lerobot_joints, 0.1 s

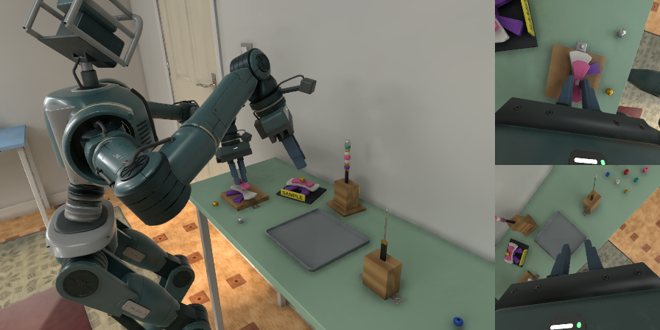R joints 102 80 -74 118 -98 101 59, 417 -404 1057, 38 -18 -91, -42 -91 0, 28. L joints 69 25 -78 109 -108 79 2, 401 -17 847, 7 -33 -94, -98 -19 0, 17. Torso joints 329. Base. Camera 110 -996 1337, 28 87 -39, 94 -34 -8
{"right_j1.pos": 101.6, "right_j2.pos": 80.4, "right_j3.pos": -74.0, "right_j4.pos": 117.8, "right_j5.pos": -97.5, "right_j6.pos": 101.4, "right_j7.pos": 59.0, "right_grip.pos": 25, "left_j1.pos": 68.8, "left_j2.pos": 25.0, "left_j3.pos": -77.9, "left_j4.pos": 109.2, "left_j5.pos": -108.0, "left_j6.pos": 79.1, "left_j7.pos": 2.1, "left_grip.pos": 15, "t1.pos": 329.2, "forward.pos": 0.0, "left.pos": 0.0, "turn_left.pos": 0.0}

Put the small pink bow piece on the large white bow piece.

{"right_j1.pos": 101.5, "right_j2.pos": 80.4, "right_j3.pos": -74.0, "right_j4.pos": 117.8, "right_j5.pos": -97.5, "right_j6.pos": 101.4, "right_j7.pos": 59.0, "right_grip.pos": 25, "left_j1.pos": 68.8, "left_j2.pos": 24.5, "left_j3.pos": -77.9, "left_j4.pos": 108.3, "left_j5.pos": -107.8, "left_j6.pos": 79.0, "left_j7.pos": 1.1, "left_grip.pos": 0, "t1.pos": 329.2, "forward.pos": 0.1, "left.pos": -0.1, "turn_left.pos": 0.0}
